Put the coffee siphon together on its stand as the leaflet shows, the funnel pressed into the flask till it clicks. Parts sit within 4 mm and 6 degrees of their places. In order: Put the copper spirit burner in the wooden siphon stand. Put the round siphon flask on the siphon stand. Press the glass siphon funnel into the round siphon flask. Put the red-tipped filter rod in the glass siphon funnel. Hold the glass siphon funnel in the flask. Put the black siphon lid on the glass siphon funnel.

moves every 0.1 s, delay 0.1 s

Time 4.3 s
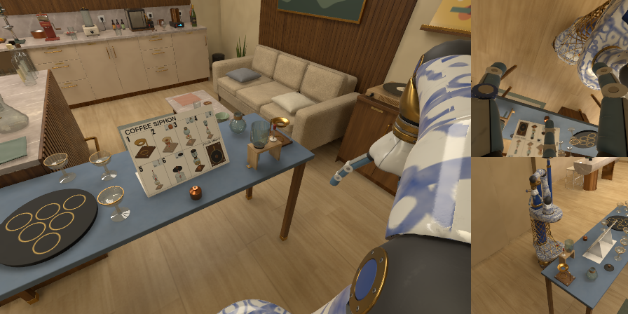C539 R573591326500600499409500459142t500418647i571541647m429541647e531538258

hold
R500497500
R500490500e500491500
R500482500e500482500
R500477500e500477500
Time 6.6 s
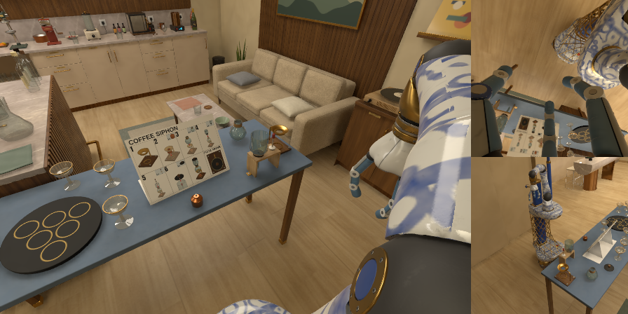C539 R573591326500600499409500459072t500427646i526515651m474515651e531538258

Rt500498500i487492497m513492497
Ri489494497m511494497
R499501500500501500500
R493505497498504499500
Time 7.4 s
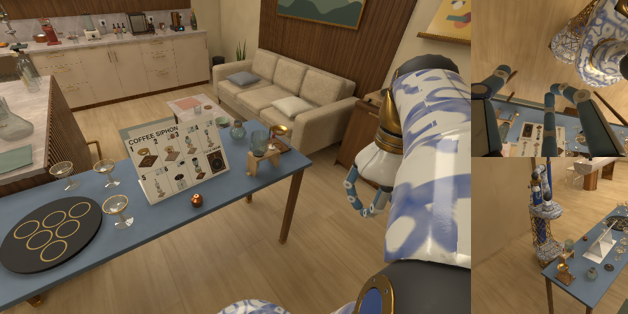C539 R566597323503600492403501475047t500425646i509505647m491505647e530539254

R470526496492517500500
R470527500492517500500
R471527505492517500500
R471527510492517501500
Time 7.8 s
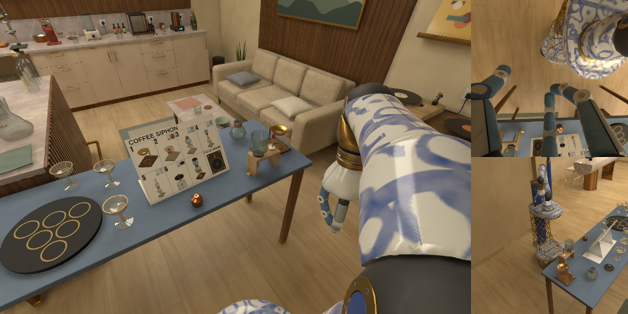C539 R553609323501598480400501500047t500425646i509505647m491505647e528538258

R472527514493517502500
R473526519493517502500
R474525522493518502500
R476524525493517503500
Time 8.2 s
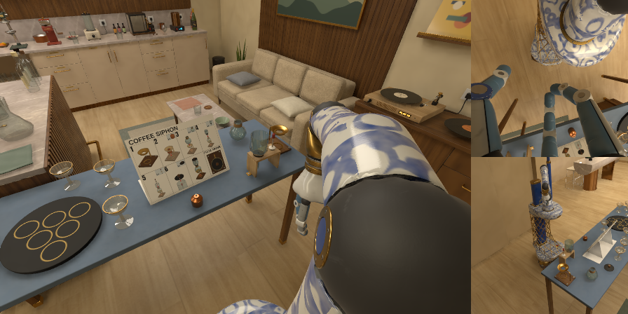C539 R541620329493595470403501525047t500425646i509505647m492505647e527537272

R477524527493517504500
R478523529493517504500
R477523530493518504500
R478522531494517505500
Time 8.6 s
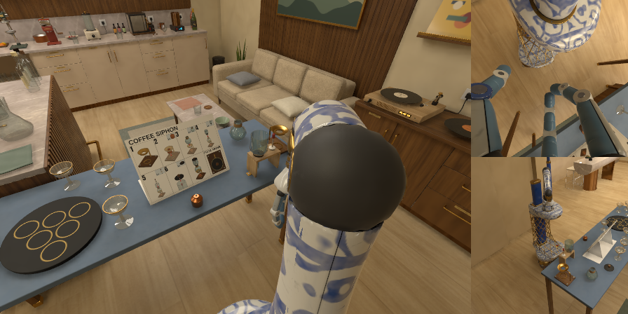C539 R532629339482591463411501545047t500425646i509505647m492505647e526539287

R479521532495517506500
R479521533495517506500
R479521533495518506500
R479521534495518507500
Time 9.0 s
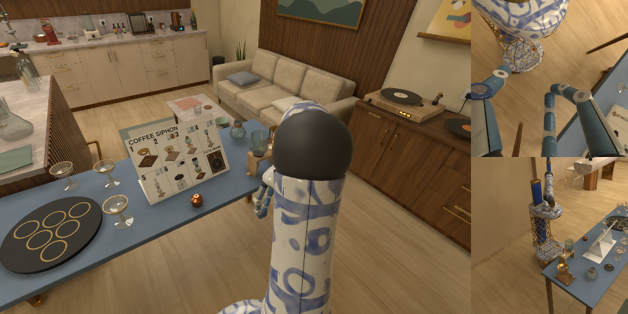C539 R521639354465585461427501569047t500425646i508505647m492505647e525546309

R479520534495517507500
R478520535496517507500
R478520536497518508500
R478520536497518508500
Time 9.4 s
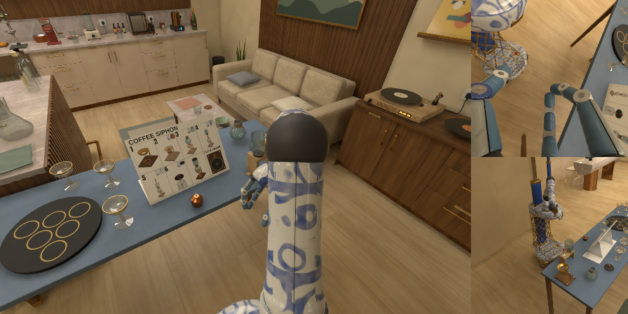C539 R511648369448578466446501584046t500425646i508505647m492505647e525556323

R478521537497518508500
R477521537498517509500
R477520537499518509500
R477520537499518509500
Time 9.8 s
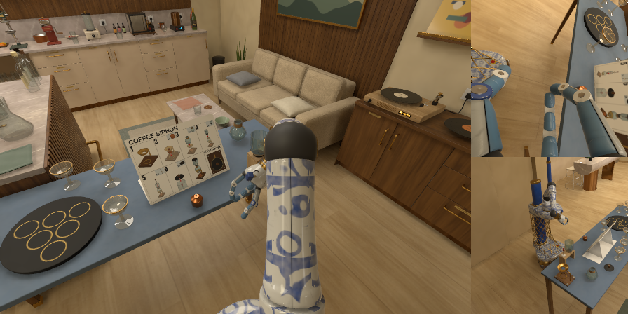C539 R501656382434571475465501594046t500425646i508505647m492505647e526564332

R476521537500518509500
R475521537500518509500
R475521537500518509500
R474522538501518510500
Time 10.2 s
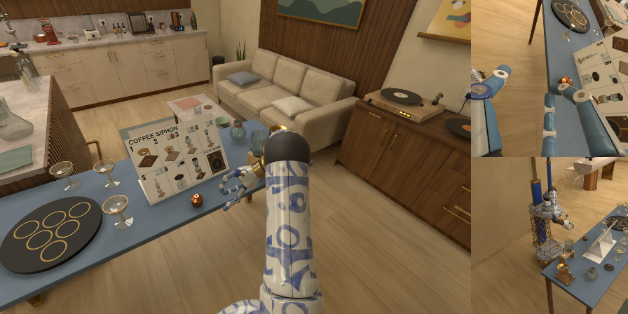C539 R490665398422562491490502599046t500425646i508505647m492505647e527574340

R474522538502518510500
R475521536502517509500
R476520533503516508500
R478519529503514507500e495523510
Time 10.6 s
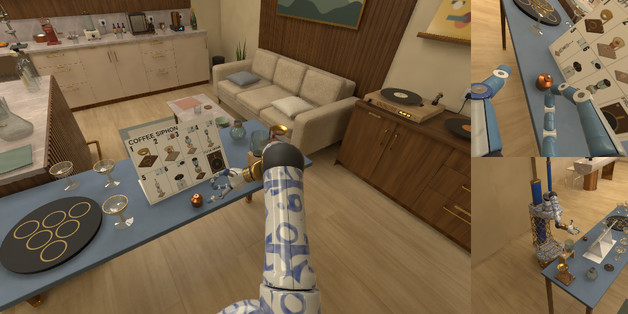C539 R477675415414549513516501599046t500425646i508505647m492505647e527588348

R482517523503512506500
R486515517503510504500
R489512512502508503500
R494507507
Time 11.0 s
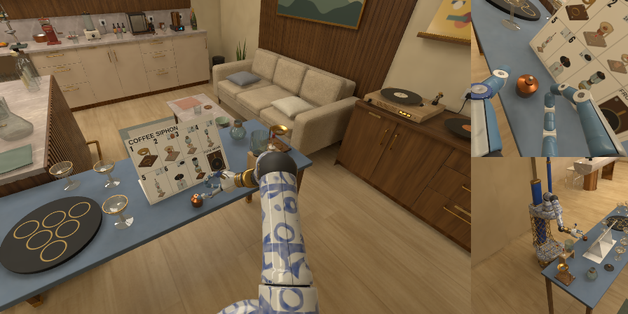C539 R470682423413543526529501596046t500425646i508505647m492505647e526595351

hold
hold
hold
R500499500
hold
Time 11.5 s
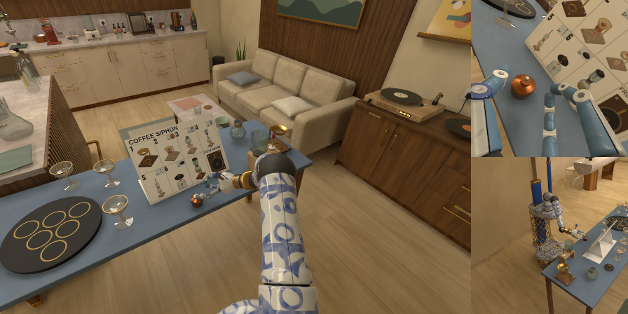C539 R469683423414542527530500595046t500425646i508505647m492505647e526596351

hold
hold
R495510499t500498500
R489520498
R486526499
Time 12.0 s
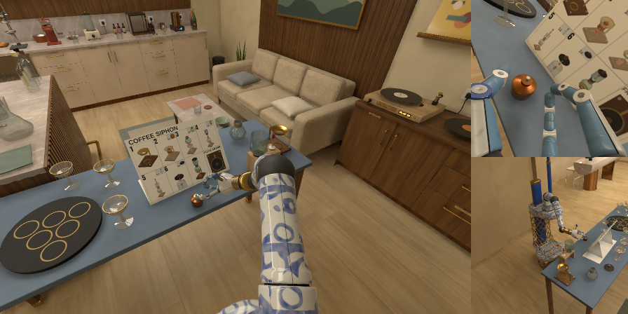C539 R468685423414543527530500595047t500424646i508505647m492505647e525597351

R487526499t500498500
R489523499
R491518499
R495510499
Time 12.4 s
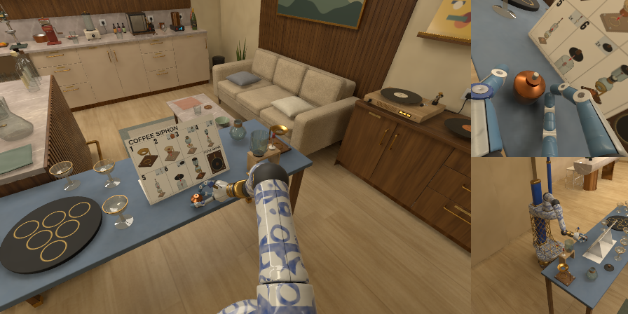C539 R462696422414543527530500595049t500422646i508505647m492505647e523607354

hold
R500500499500501500500
R500499500
hold
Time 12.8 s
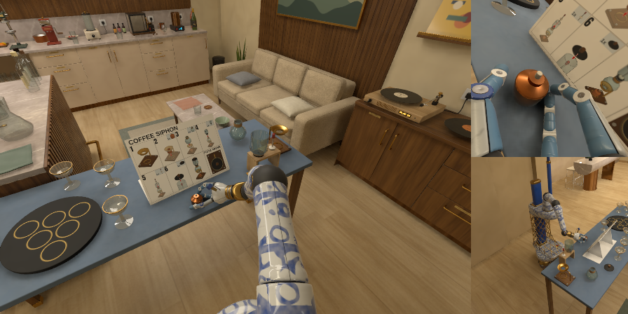C539 R462697422414542528531500595049t500422646i508505647m492505647e523607354

hold
Rt500506501
Rt500510503
Rt500510503
Rt500510502
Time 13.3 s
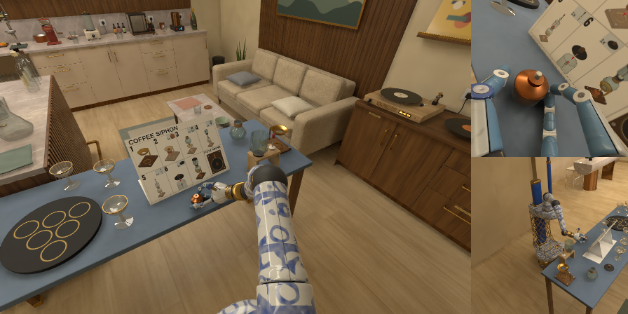C539 R462697422414542528531500595044t500429648i508505647m492505647e523607354

Rt500510502
Rt500510501
Rt500511501
R500500500t500510500
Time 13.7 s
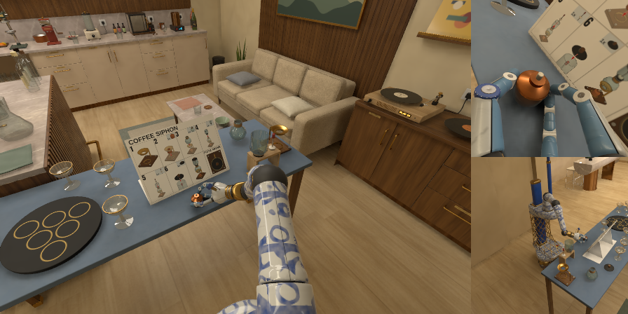C539 R462697422414542528531500595037t500439650i508505647m492505647e523607354

Rt500511500
Rt500511500i500498500m499496500
Rt500511500i500497499m499495499
Rt500511500i500495499m501494499
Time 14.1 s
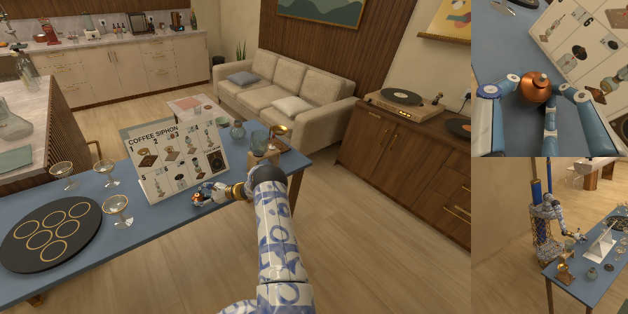C539 R462697422414542528531500595035t500445650i509507647m492508647e523607354

R500498500t500511500i499494498m502493498
R501490499500498500500i498493498
R503478498500497500500
R510466494500494500500
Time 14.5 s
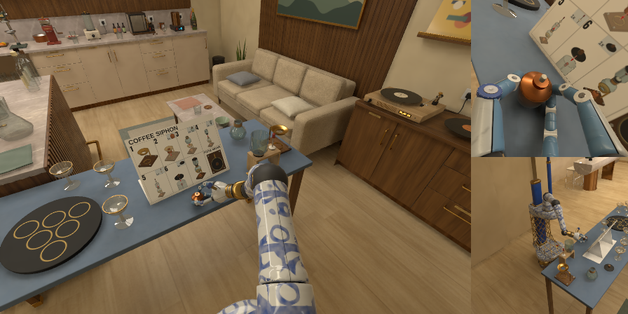C539 R462693422413542526529500596035t500446650i508507647m492508647e523604353

R517460488500492500500
R523456484500490500500
R528455480500489500500e510468489
R530457478500489501500e510471488
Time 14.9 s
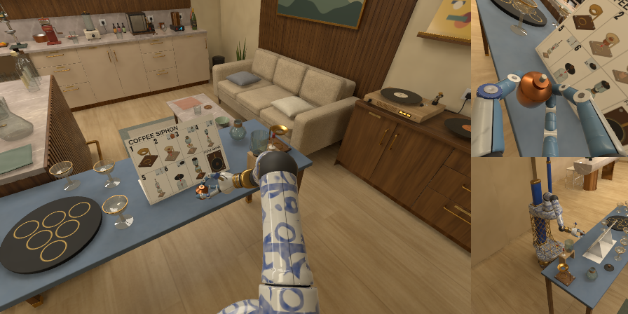C539 R470677417411543517518500598035t500446650i508507647m492508647e526594350

R532458477500489501500
R533459477500489500500
R534460476500490500500
R534459475500490500500
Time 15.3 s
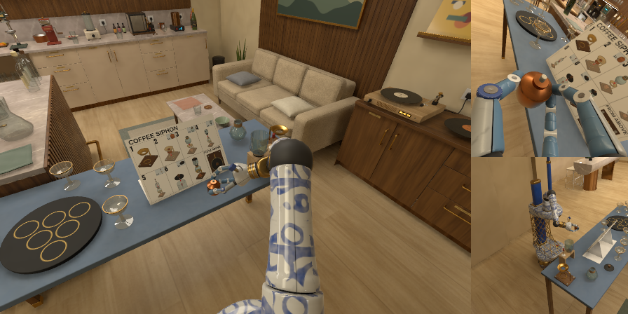C539 R485658406410542503503499600035t500446650i508507647m492508647e532578342

R534461475499490500500
R533462476499490500500
R530464478499491501500
R527468481500493500500
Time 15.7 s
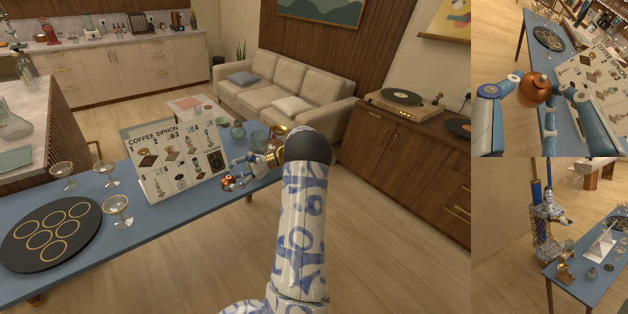C539 R497643397410543493492500600035t500446650i508507647m492508647e536571337

R522473484500494500500
R517478487500495500500
R513483491499496501500
R507491495
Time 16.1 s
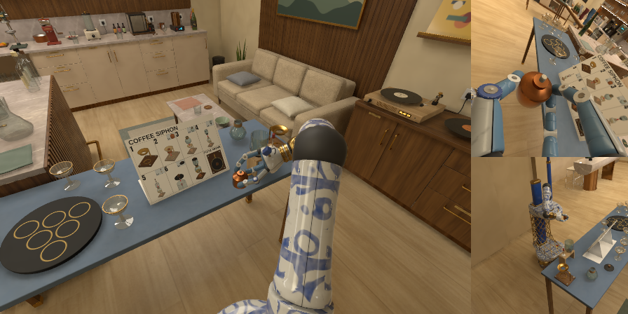C539 R506633390411543487485499599035t500446650i508507647m492508647e539566332

R503497498
R500499500500499500500
hold
hold
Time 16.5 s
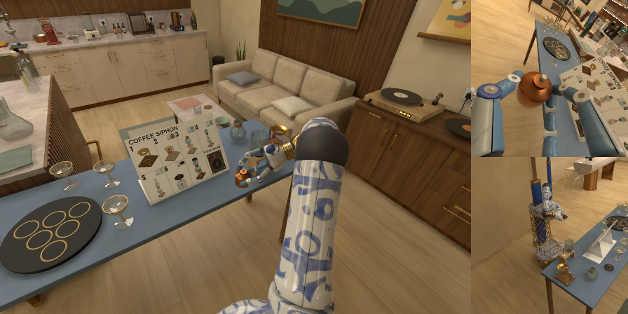C539 R507631390411542485483500599035t500446650i508507647m492508647e540565332

hold
B502499499
B506497498
B510494497
B513491495
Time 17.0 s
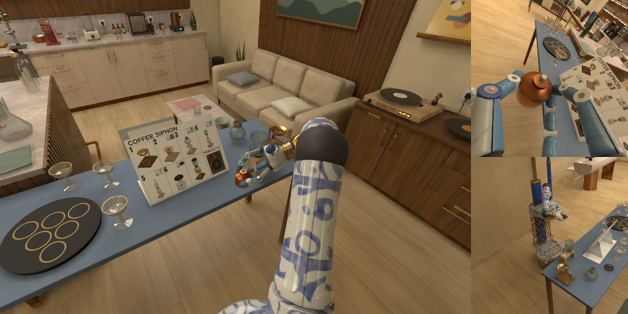C539 R507631390411542485483500599035t500446650i508507647m492508647e540565332

B517489493
B522487492
B526484491
B529482489
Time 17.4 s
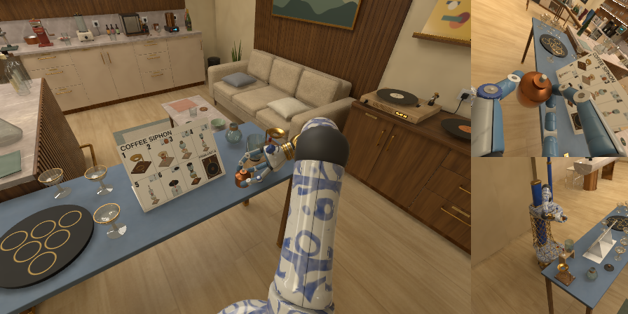C539 R507631390411542485483500599035t500446650i508507647m492508647e540565332

B532480488
R500500500 B535478487
B538476486
B540475485
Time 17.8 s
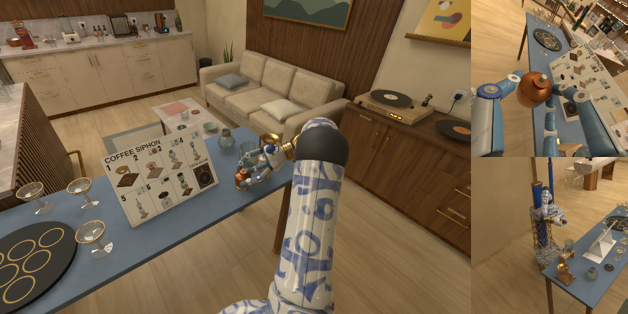C539 R507631390411542485483500599035t500446650i508507647m492508647e540565332

B542473485
B543472484
B546471483
B547471483
